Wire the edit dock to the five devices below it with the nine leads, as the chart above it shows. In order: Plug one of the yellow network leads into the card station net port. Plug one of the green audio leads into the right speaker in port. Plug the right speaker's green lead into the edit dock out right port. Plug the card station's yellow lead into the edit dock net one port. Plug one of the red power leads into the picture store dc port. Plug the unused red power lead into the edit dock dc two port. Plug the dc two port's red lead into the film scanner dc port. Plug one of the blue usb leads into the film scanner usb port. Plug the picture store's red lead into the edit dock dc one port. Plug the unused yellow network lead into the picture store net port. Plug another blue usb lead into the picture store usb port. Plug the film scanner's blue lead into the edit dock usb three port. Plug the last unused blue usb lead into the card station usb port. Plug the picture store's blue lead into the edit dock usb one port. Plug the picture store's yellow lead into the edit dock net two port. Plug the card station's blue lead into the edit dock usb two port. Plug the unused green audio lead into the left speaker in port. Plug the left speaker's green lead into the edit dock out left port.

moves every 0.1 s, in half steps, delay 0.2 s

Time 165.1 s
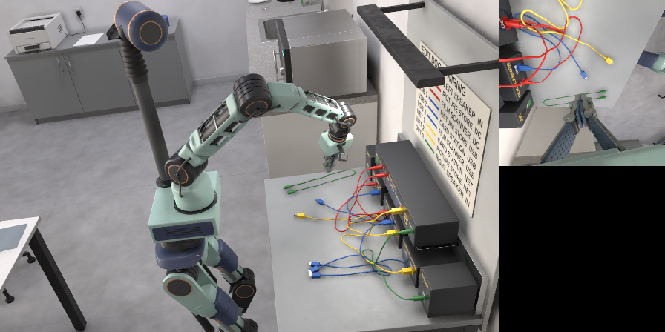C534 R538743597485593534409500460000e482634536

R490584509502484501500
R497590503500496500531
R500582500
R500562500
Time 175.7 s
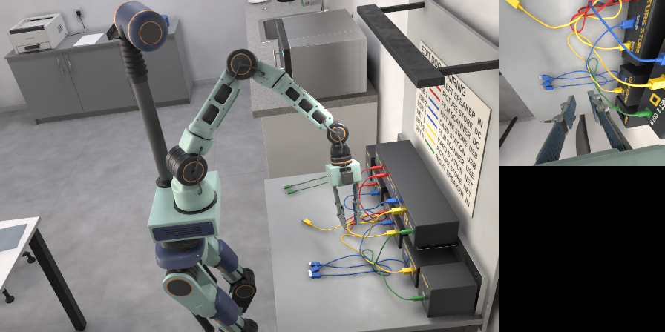C534 R544747528503592462600500507031e477631584

R466524475500566500500
R464526475502566501500
R465526476502566501500
R467528477500566500500
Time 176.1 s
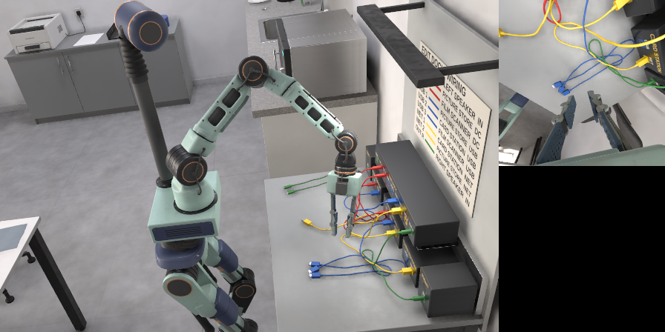C534 R536752522484593466590499457031e485639585

R467528477500566500500
R465530476500566500500
R467530477500566500500
R467528477500568500500
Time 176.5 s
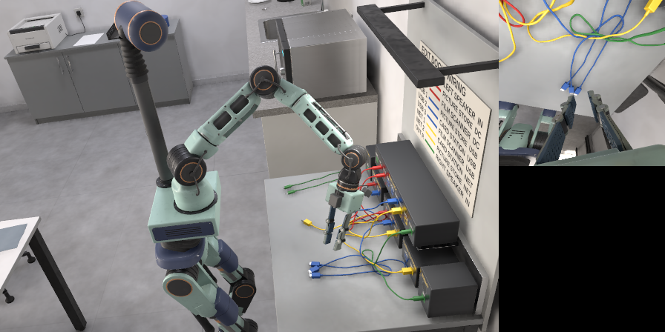C534 R529758517469593478557500418031e493647580

R467528477500564500500
R474534481500550500500
R482538487500536500500
R491524495500518500500
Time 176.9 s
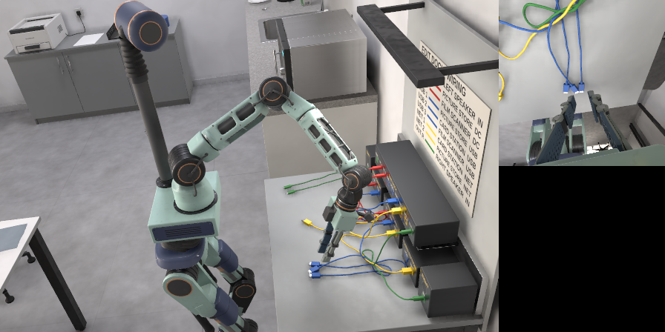C534 R521764512462593496511500401031e499653572

hold
hold
R500500500
R503504500502500501500
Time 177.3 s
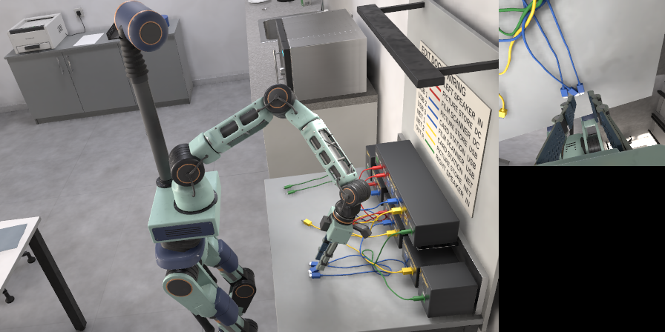C534 R519770511462593502493500400031e502657568

R511516496501502511500
R519530495501502524500
R521538497503502528500
R515538497502502523500
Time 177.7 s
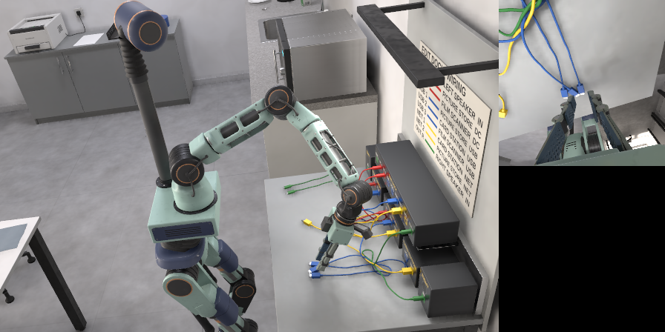C534 R520771511459591503493500400031e503660567

R507538498501502511500
R501536498500500503500
R490526497
R478514492
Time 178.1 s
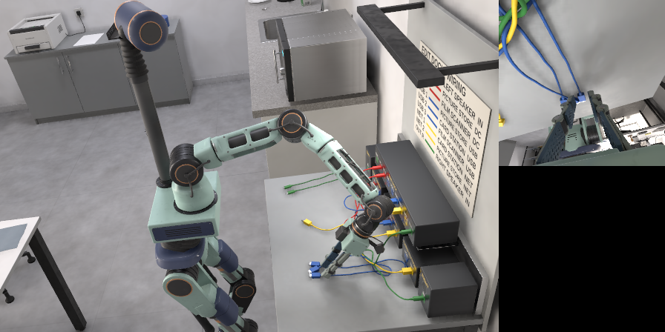C534 R523779510444583504492500400031e509676561

R471508488
R473508485500500500469
R483506496
R490506502
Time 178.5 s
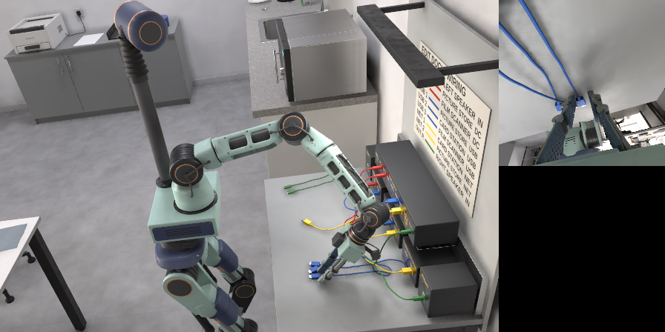C534 R520783509445583504492500400031e509677560

R496506505
hold
hold
R497476503500498500500
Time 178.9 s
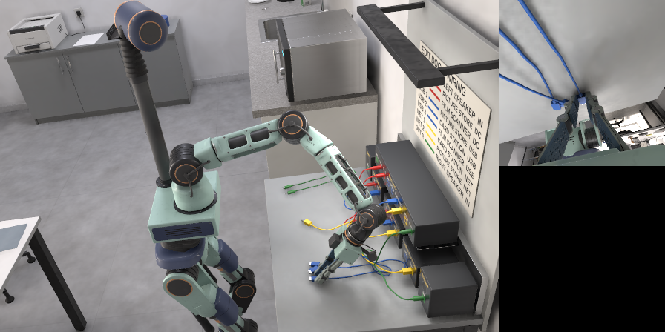C534 R517783508445583504492500400017e509677561

R499450502500494500500
R504446498500474500500
R507462495500452500500
R509478495499438502500e484476562
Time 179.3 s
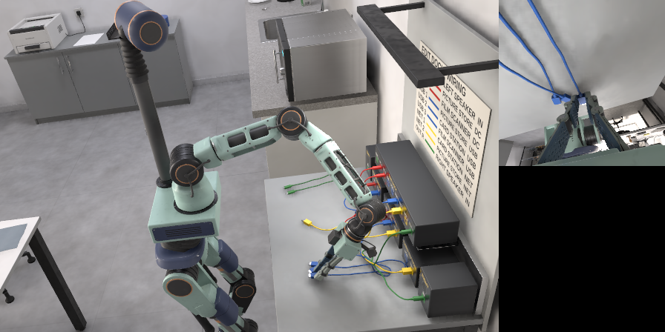C534 R517778508445583503494500400017e508672563

R509488495499432502500e482478566
R509494495499432502500e477474562
R509494495500432500500e473468558
R509494495500434500500
